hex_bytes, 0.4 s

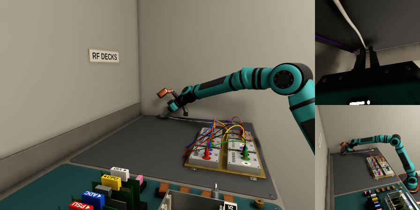R 31 318 1268, -73 64 24, -32 0 -95, 12. Base. Camera 342, 0 19 98, 100 1 0

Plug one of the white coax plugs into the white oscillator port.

5969573DA675C6E5E8FF1800800800
